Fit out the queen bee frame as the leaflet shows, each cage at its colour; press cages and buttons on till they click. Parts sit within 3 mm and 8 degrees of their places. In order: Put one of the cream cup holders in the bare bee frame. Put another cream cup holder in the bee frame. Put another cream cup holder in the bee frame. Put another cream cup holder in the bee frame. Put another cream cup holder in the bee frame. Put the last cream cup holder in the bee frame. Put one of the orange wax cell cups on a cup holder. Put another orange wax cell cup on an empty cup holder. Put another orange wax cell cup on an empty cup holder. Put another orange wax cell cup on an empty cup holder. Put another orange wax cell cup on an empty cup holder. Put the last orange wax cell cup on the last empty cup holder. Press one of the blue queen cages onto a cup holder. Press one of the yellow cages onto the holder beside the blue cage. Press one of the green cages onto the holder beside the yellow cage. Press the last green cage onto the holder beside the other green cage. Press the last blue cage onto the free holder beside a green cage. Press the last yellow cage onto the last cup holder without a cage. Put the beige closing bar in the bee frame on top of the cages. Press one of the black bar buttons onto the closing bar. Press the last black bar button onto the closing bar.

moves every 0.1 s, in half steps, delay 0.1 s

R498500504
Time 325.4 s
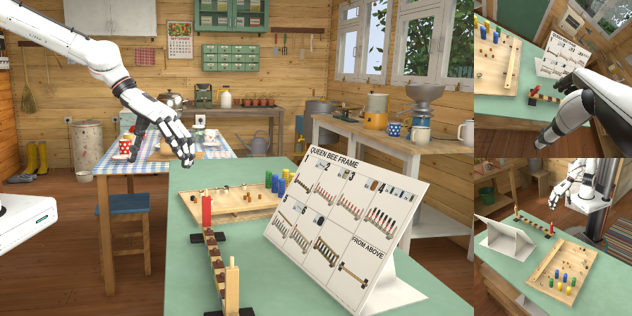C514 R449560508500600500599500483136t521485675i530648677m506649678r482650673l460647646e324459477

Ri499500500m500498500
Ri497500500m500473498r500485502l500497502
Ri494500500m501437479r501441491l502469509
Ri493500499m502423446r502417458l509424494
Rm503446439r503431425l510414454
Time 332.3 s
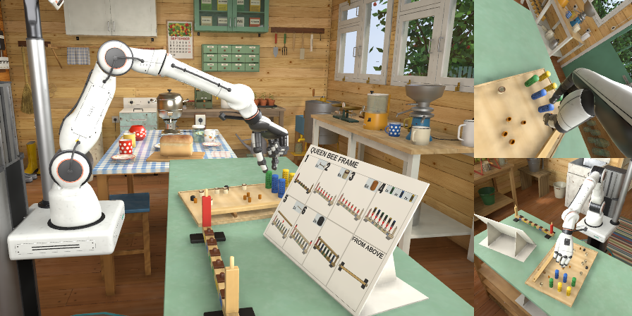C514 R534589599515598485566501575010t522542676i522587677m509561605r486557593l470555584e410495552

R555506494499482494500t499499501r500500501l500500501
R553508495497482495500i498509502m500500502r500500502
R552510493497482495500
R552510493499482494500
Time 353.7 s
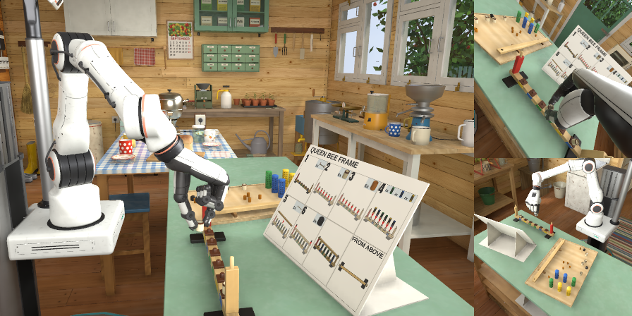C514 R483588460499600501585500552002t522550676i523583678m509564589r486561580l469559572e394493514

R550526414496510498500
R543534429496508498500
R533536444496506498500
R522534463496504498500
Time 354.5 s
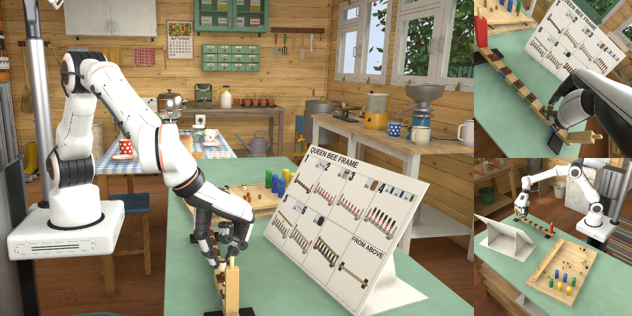C514 R495600441500600501589500546002t522550676i523583678m509564589r486561580l469559572e406504499

R497500502
hold
hold
hold
R498506501
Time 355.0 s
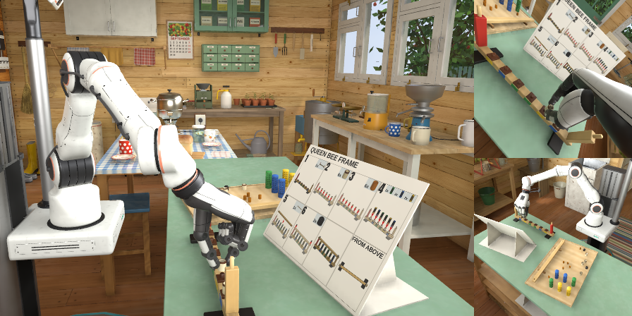C514 R495600441500600500589500546002t522550676i523583678m509564589r486561580l469559572e405503499

R498512501498500501500
R497516502
R497516502t502518494
R498512501
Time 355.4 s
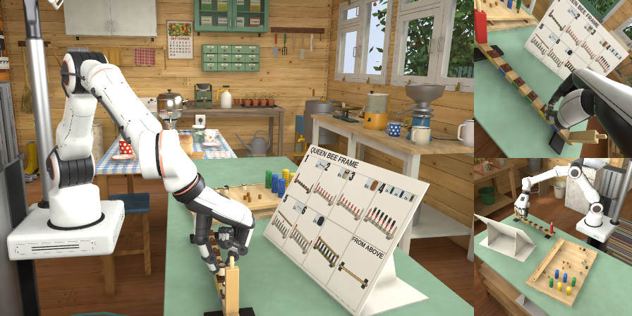C514 R495603441500600500589500546002t522550676i523583678m509564589r486561580l469559572e406504499

R498508501
R497502502
hold
hold
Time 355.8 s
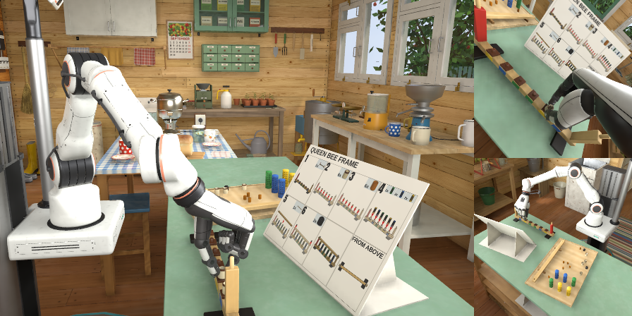C514 R495604441500600500589500546002t522550676i523583678m509564589r486561580l469559572e406504498

Rt502513496i502485495
Rt501504499i501495499
Rt500499500i500501500
Ri500501500
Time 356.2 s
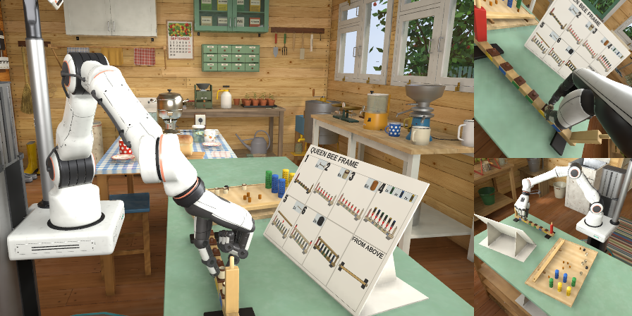C514 R495604441500600499589500546004t523549676i523584678m509564589r486561580l469559572e406504499

Rt500498500i500501500
Rt500498500i500502500
R498486504t500494500i499506499m500499502r500499502l500499502
R501470509t499494500i498507499m500500503r500498506
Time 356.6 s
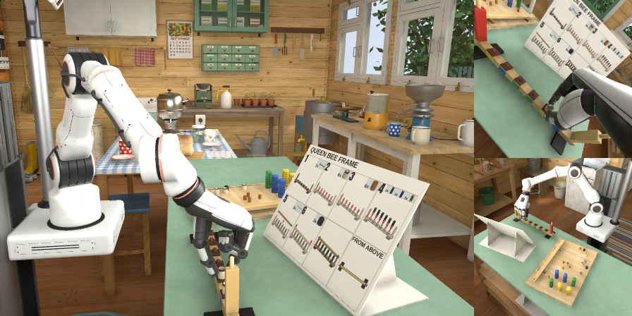C514 R495603441500600500589500546009t522545676i523587678m509564589r486560580l469559573e406504499

R507460526499502498500i498505500m500498510r500498505l501497507
R514462548500506500500m500499506r500498509l501498505
R520466574500510500500m500499510
R525470593500512500500t500500501m500500507r500499506l501498504
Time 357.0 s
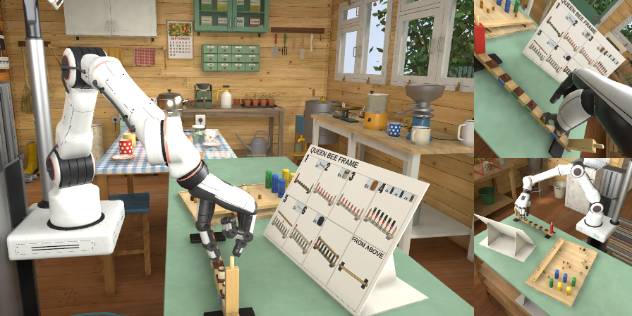C514 R498596451500600499591500542015t522541676i521593678m509562598r486557590l469556579e403499507

R522474604500512500500m499500507
R519478606500514500500r500500502l501499503
R512484606499514498500l500501502
R509488610501514497500r500500501
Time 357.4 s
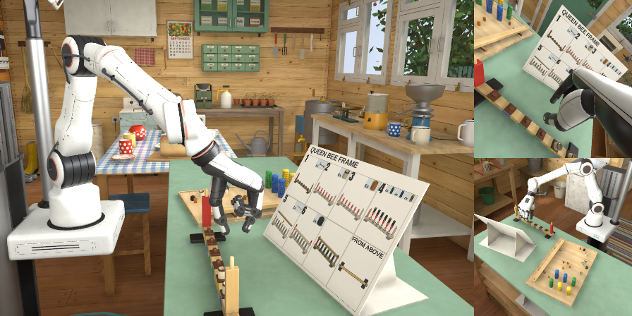C514 R502591474500600499595501532015t522541677i521593678m509561604r486557593l470555583e396491521

R504490608502514499500l500501502
R501492610502514499500m500501501
R493494610502514499500
R489494611502514499500
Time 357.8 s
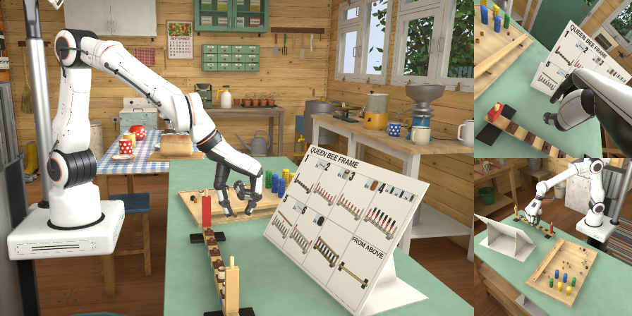C514 R503590497500600500598500521015t522541677i521593678m509562605r486557594l470556585e386487533

R485496608499514498500
R483498609499514498500
R477500611502516499500
R475502607503516501500
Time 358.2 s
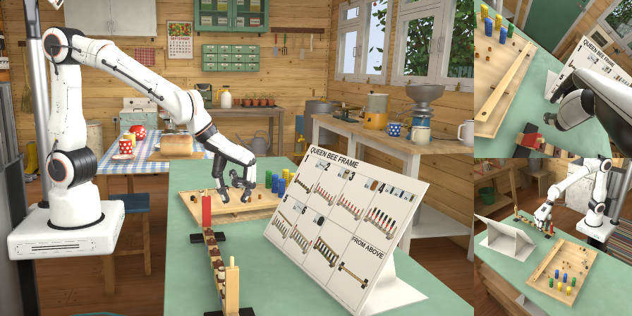C514 R499590521500600499600500510015t522541677i521593678m509562605r486557594l470556585e374486541

R472502602502514499500
R470502596502512499500
R469504590503512501500
R469506590503512501500
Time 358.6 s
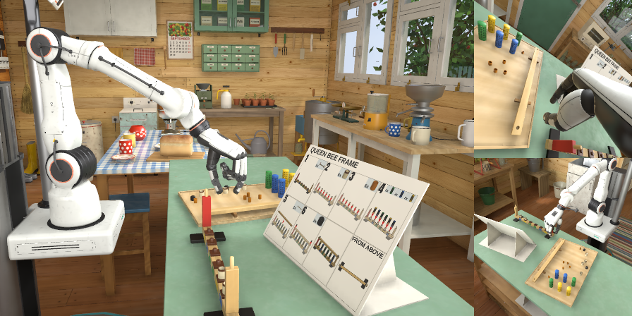C514 R493590541501600499600499500015t522541677i521593678m509562605r486557594l470556585e363486541

R469506590503512501500
R465508588503514501500
R462510590501514502500
R458514595501514502500
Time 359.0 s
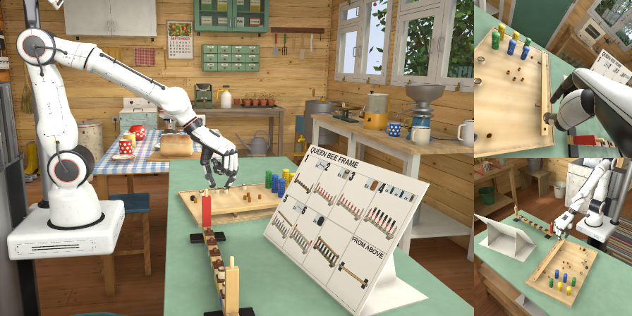C514 R486592560501600499599499489015t522541677i521593678m509562605r486557594l470556585e358487537

R456514600503514501500
R454518600503514501500
R454522600502514503500
R454528597502514503500
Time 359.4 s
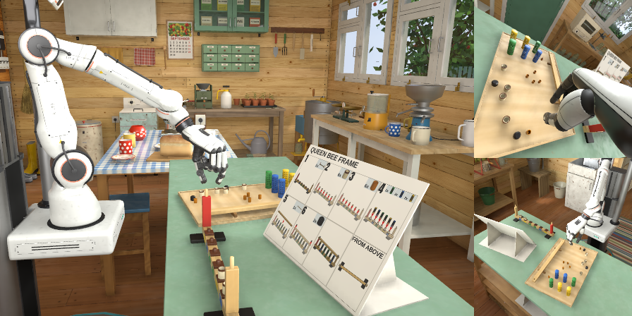C514 R476595581501600499598498478015t522541677i521593678m509562605r486557594l470556585e362487534

R456532589502512503500
R461534574502510503500
R469534557502508503500
R481532533
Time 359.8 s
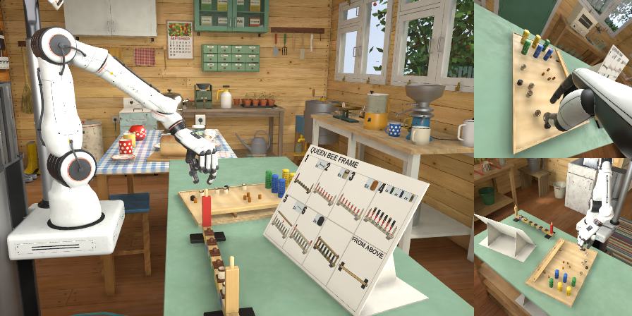C514 R468602597501600499595499470015t522541677i521593678m509562605r486557594l470556585e371486539

R489526516
R496516505501500502500
R498508504
R498504501
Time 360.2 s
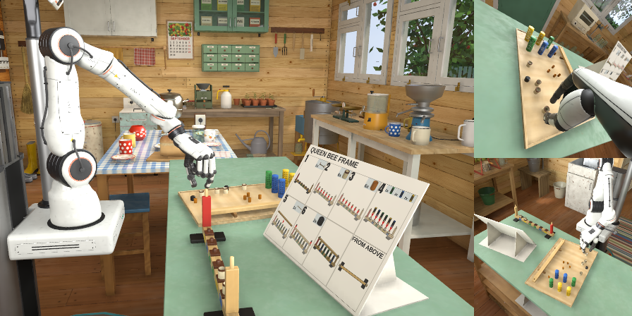C514 R467606599500600500595499470015t522541677i521593678m509562605r486557594l470556585e373486541

hold
hold
hold
R501510502
R503522501501500502500
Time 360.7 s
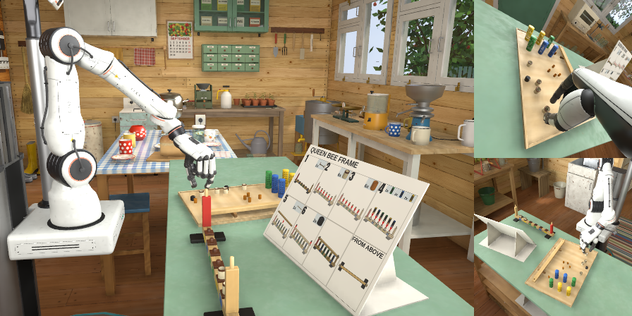C514 R467606599500600500595500470015t522541677i521593678m509562605r486557594l470556585e374486542

R503526501
R500522500
R498516501
R498512501
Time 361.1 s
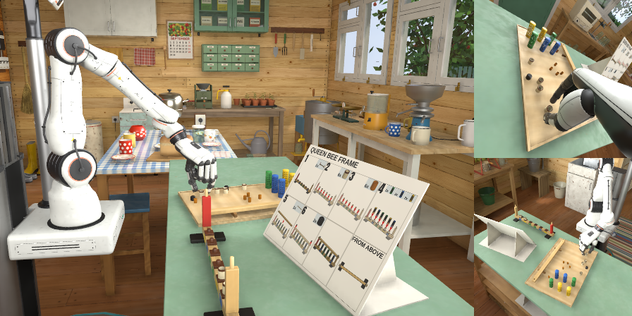C514 R468611599499600500595501470015t522541677i521593678m509562605r486557594l470556585e376486544

hold
hold
hold
Rt500506500i501495500
R498502501
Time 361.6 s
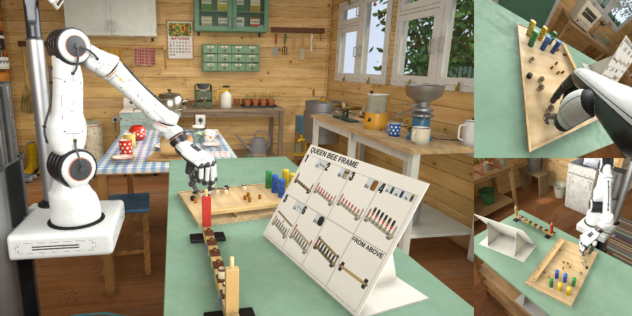C514 R468612599499600500595501470015t522541677i521593678m509562605r486557594l470556585e377486545

Rt499506500i500495500
R497502499500502500500t500505500i500495500
Rt500501500i500497500
Rt501509497i501491497m500500498r500500499l500500499
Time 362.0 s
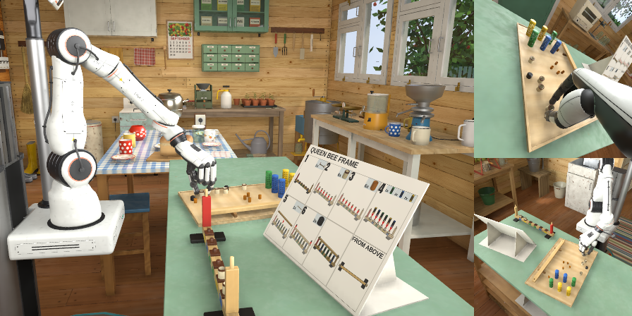C514 R468612598499600501595501469004t521549677i522586678m509562605r486557594l470556585e377486545

Rt501516495i502485495m500499495r500500496l501500496
R497498502t501518494i502484494l501501496
R498486501t502521493i503481493m500500495r500500496l501501496
R501472497i503481493m500500495r500500496l501501496
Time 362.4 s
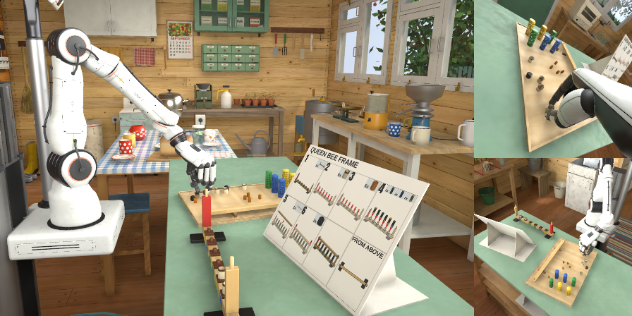C514 R468612598499600500595501469000t521551676i522584677m509562601r486557590l470556581e376486544

R505458485r500500496
R509448469499498498500m500500496r500501496l500501497
R518444446499496498500t503519494i503482494m500500496r500501496l500501497
R524448426500494500500
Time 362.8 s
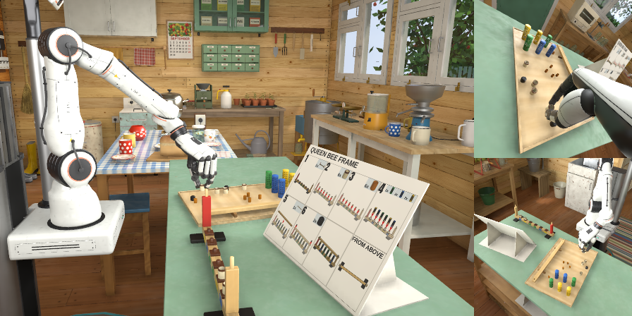C514 R470602593500600500595500470001t521551676i522583677m509562596r486557585l470557577e368486537

R530458413500494500500i503483494m500500496r499501496l500501497
R533464406497494499500t502517494i503484494m500500496
R535470405497494499500t502516495i502485495m500501496r499502498l500501498
R537474404499496498500t502515495i502486495r500502499l500501499
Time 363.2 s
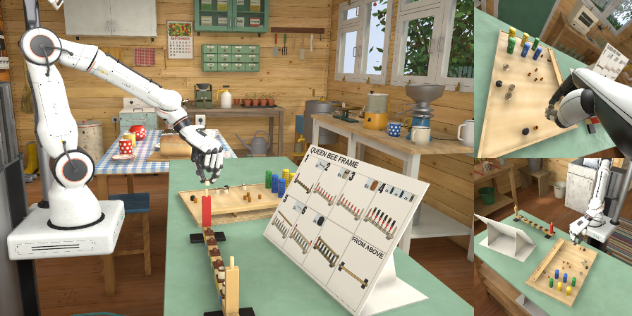C514 R477593574499600501597501475001t521551676i523584678m509562591r486558581l469559573e359487534

R536480402498496497500m500501499r500502499
R536484402496494498500r500502499
R534486403496494498500
R535488398496496498500
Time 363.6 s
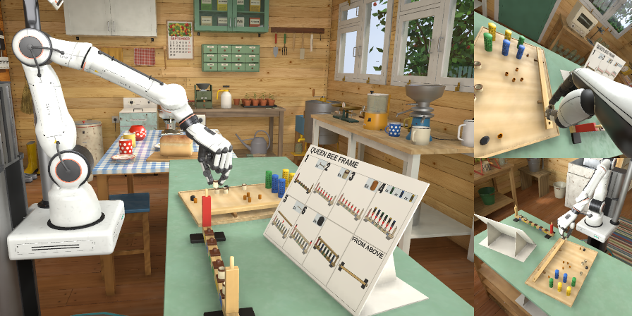C514 R486589553499600501598501480001t521551676i522584678m509563589r486560580l469560572e357487539

R533490397497496499500
R529492399499496498500
R525494397498496497500t502516495i502484495
R523496394496496498500
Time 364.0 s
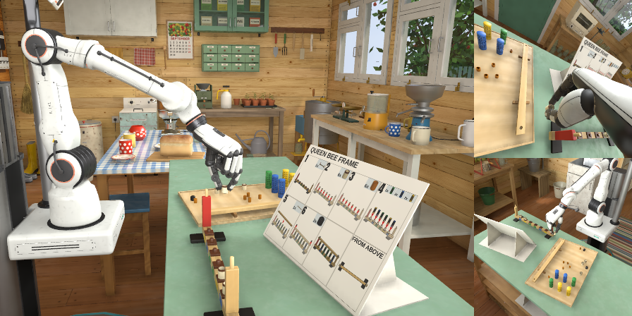C514 R493587530499600501599501484001t521551676i522584678m509564589r486561580l469560572e364486542

R520500396497494499500
R515502396497494499500
R512504394497496499500t502514495i502486495
R505504395497496499500t502513496i502487496
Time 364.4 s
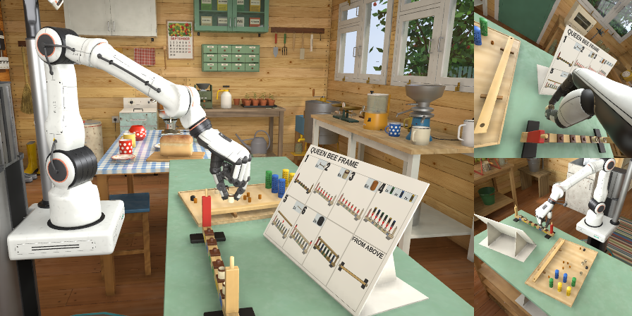C514 R498587507499600501599501488001t521551676i522584678m509563589r486561580l469560572e375486540

R500508394497496499500
R494510395497496499500
R487514395499496498500
R481516398499496498500
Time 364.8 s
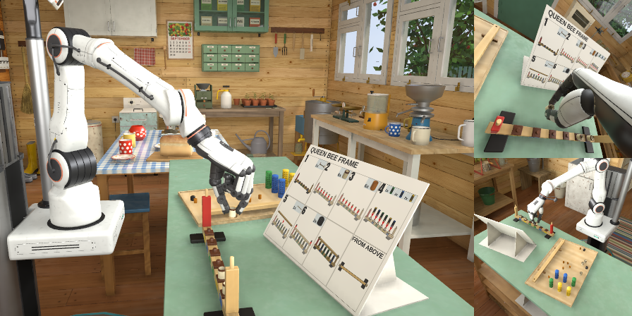C514 R499589483499600500600501492001t521551676i522584678m509564589r486561580l469560572e384487533

R476520402497496499500
R474524410
R475528430497498499500
R477530448
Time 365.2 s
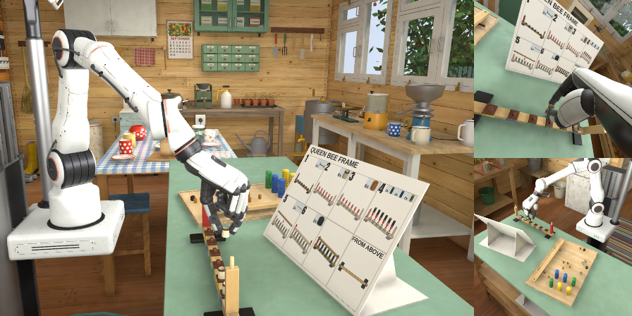C514 R494593462500600500600500495001t521551676i522584678m509564589r486561580l469560572e390489524

R485528469
R492524486
R495514496
R496506500
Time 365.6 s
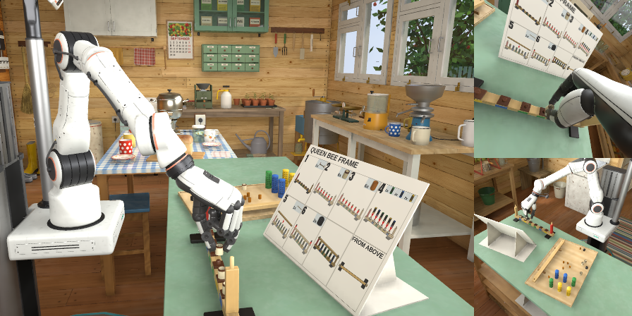C514 R492599456500600500600500495001t521551676i522584678m509564589r486561580l469560572e392491520

Rt502512497
hold
hold
R497506502t501512496i502489496
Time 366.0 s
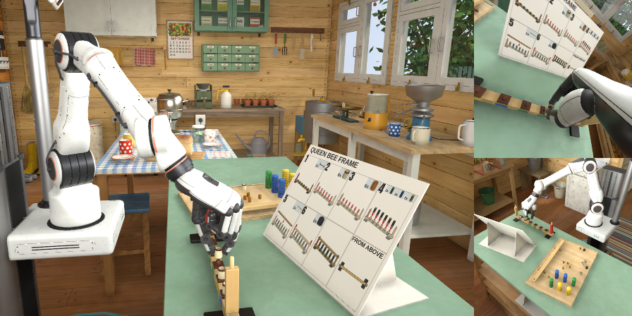C514 R492600456500600499600500495002t522551676i522584678m509563589r486561580l469560572e392490521

R495514503500498500500t501511497i502490497
R497518502t501510497
R497516502t501511497i501489497
R497514502
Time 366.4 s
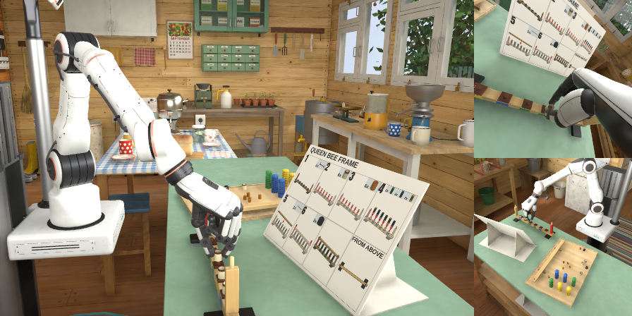C514 R491603456500600499600500496002t522551676i523584678m509564589r486561580l469560572e393491519

R497508502
R498504501t501509497i502489497
Rt501508497i502490497
Ri502491497
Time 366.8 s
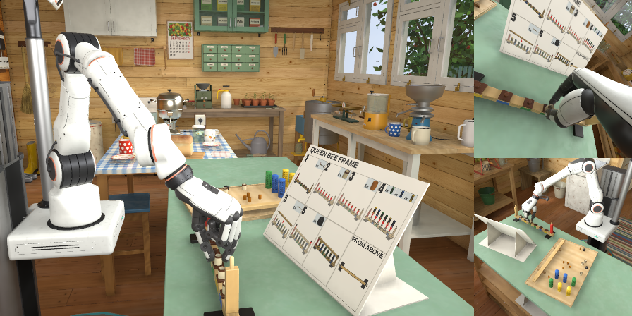C514 R491604456500600500600500496002t522551676i522584678m509563589r486561580l469560572e394491519

Rt501508498i501492497
R497500502t501507498i501493498
Rt500502500i500498500
Rt500499500i500501500
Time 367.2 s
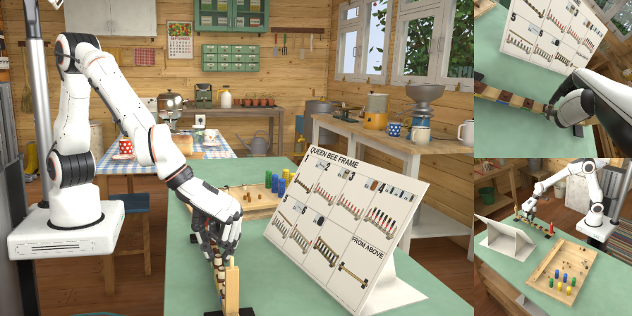C514 R491604456500600499600500496002t522550676i523584678m509564589r486561580l469560572e394491519

Ri500501500
Rt500498500i500502500
Rt500498500i499502500
R498498501500502500500t500494500i499506500m500499502r500499502l500499502
R498486504t500494500i499505500m500500506r500498506l500500504
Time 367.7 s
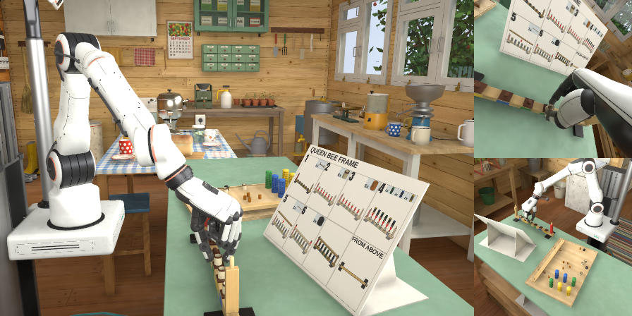C514 R491604456500600500600500496007t521547677i522587678m509563589r486561580l469560572e394491519

R499472510t500495500m500499506r500498505l500498505
R504462528499498498500m500499511r500498509l501497508
R507464552
R511468578m499500507r500499506l501498504
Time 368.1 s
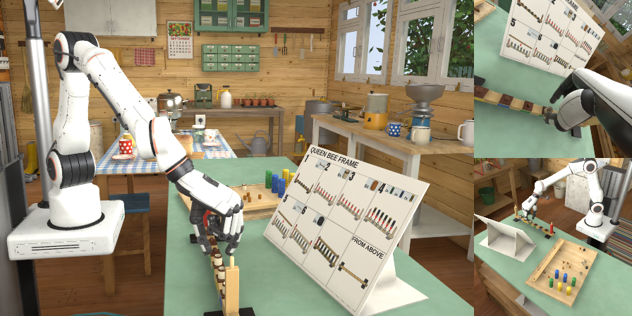C514 R492599460500600499600500496014t521542676i522592678m509561599r486558589l469556580e390489524

R516474594t500499500l501500502
R518478604m500500503r500500502l501500502
R517484607m500500502
R516488608r500500501
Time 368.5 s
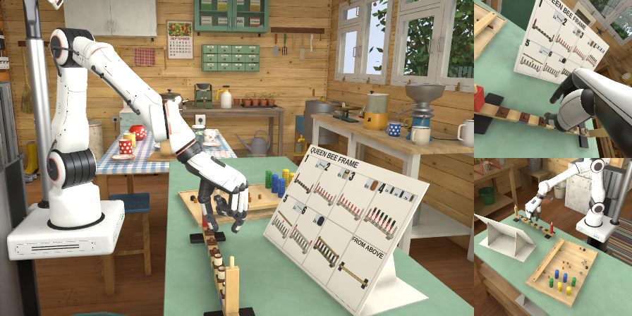C514 R496594480500600499600500496015t521541676i522592678m509561605r486557593l470556584e383487534

R517490610503500501500
R517490607
R516492608
R514494609
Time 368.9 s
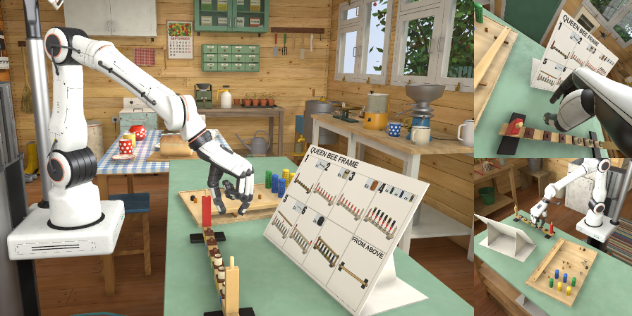C514 R500592504500600499600500495015t521541676i522592678m509561605r486557594l470556584e377486539

R516496608
R515496611
R512498610
R512500610
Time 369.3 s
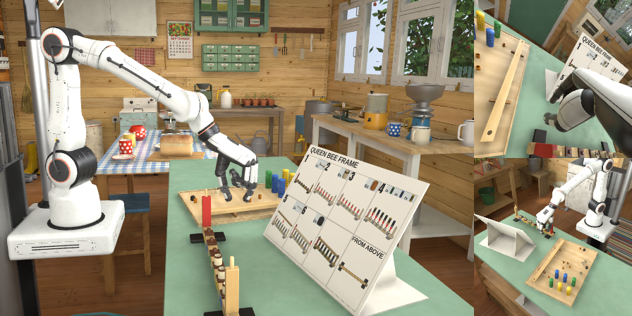C514 R503591527499600499600500495015t521541676i522592678m509561605r486557594l470556584e375486541

R512502610
R512502610
R510502611
R508506611
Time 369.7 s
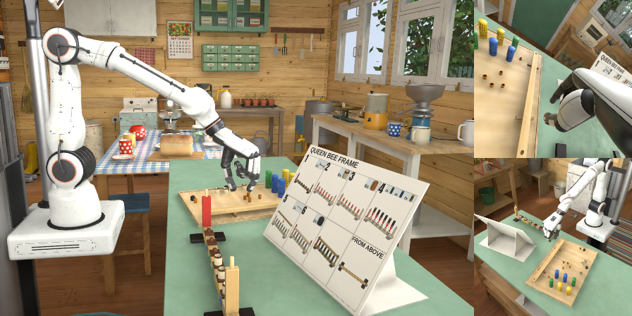C514 R506591551500600499600500495015t521541676i522592678m509561605r486557594l470556584e377486541

R506506612
R506508612
R504510608
R502512609
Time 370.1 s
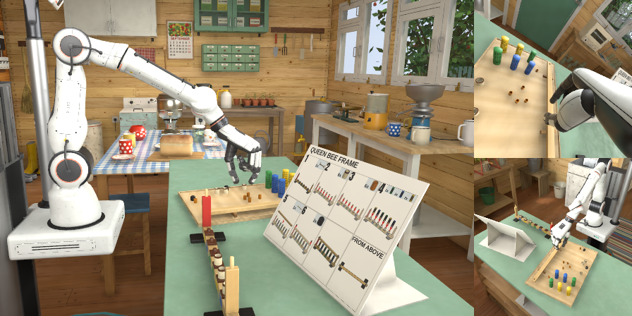C514 R508593575500600499600500495015t521541676i522592678m509561605r486557594l470556584e384487545

R502512609
R501514608
R498518607
R496522604
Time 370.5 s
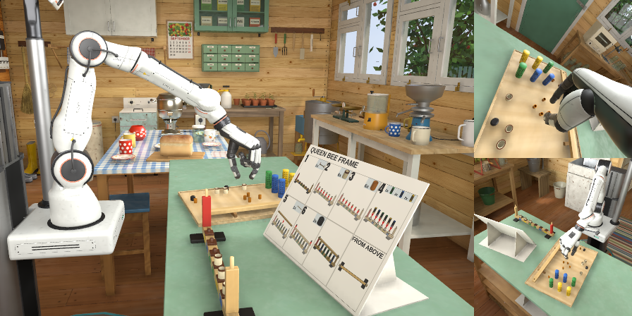C514 R508595598500600499600500495015t521541676i522592678m509561605r486557594l470556584e392489552

R495526598
R495530583
R495530560
R496526538
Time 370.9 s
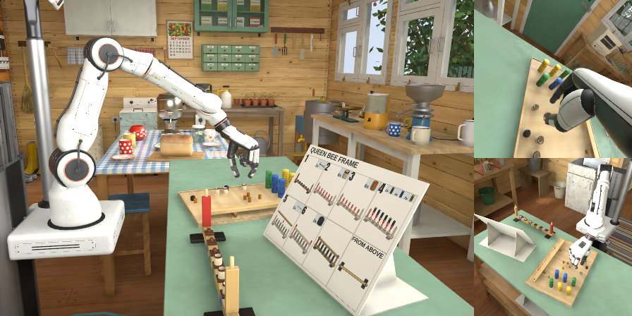C514 R508601617500600499600500495015t521541676i522592678m509561605r486557594l470556584e399492561

R496522519
R497514507
R498508501
R498502501
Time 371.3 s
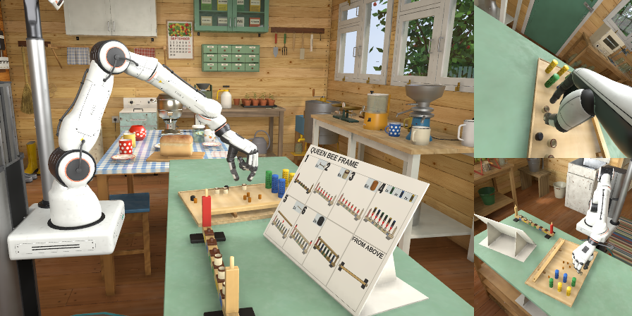C514 R507605621500600500600500495015t521541676i522592678m509561605r486557594l470556584e401493562

hold
hold
hold
R501512502
R503524501
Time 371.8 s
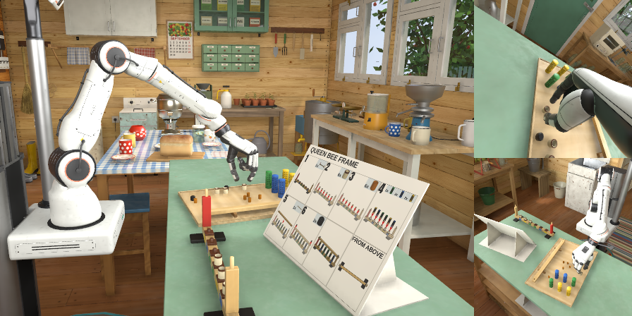C514 R507606621500600500600500495015t521541676i522592678m509561605r486557594l470556584e401493563

R503528501502500499500
R500522500
R498516501
R498512501
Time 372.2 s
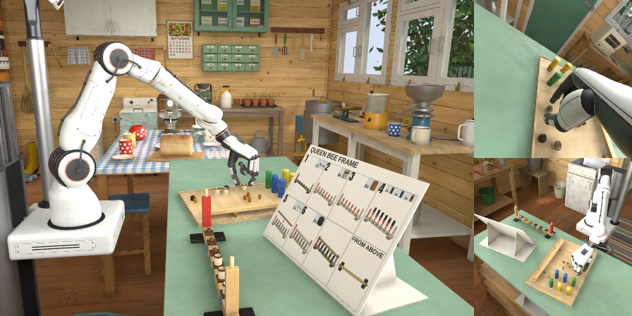C514 R508611621500600501600500495015t521541676i522592678m509561605r486557594l470556584e403494564

hold
R498502501
hold
hold
hold
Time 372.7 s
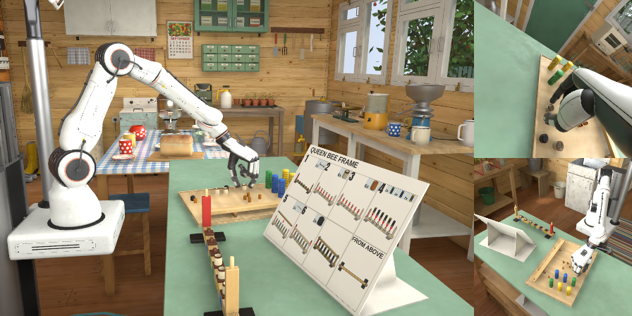C514 R508612621500600501600500495015t521541676i522592678m509561605r486557594l470556584e403495564

Rt500502500i500497500
R497500502t500505500i500494500
hold
Rt500504500i500494500
Rt500504500i500495500
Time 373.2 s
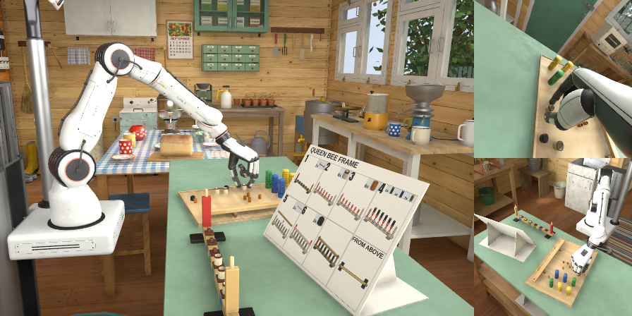C514 R508612621500600501600500495007t521546676i522586678m509561605r486557594l470556584e403495564

Rt500504500
Rt501503499i501495498
R498498501t501512496i502486495m500500497r500500497l500500498
R497488499t502518494i504480493m500499495r500500496l501500496
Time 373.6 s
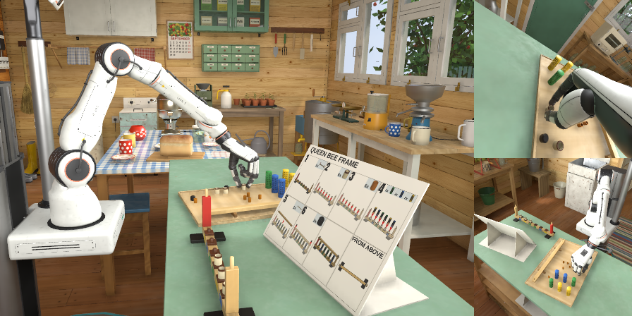C514 R508612621500600501600500495003t522548676i523582678m509562605r486557593l470556584e403495564

R497474495t502519494i503482494m500500495r500500496
R495462477t502520493i503481493m500500495r500500496l501501496
R495458454t502519494i503483494m500500495r500500496l501501496
R493458429t502517495i503484494m500500496r500500496
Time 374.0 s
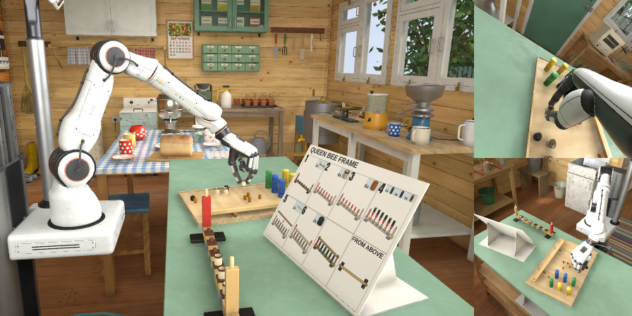C514 R508605616500600501600500495001t522549676i523581678m509562598r486557587l470557578e399492559

R490462412498498501500t501516495i502485494m500500496r499501496l500501497
R488466401498496501500t501514496i501486495m500500496r499501496l500501497
R490472400i501487496m500500496r500501496l500501497
R492476397498498501500t502514496m500500496r500501497l500501497
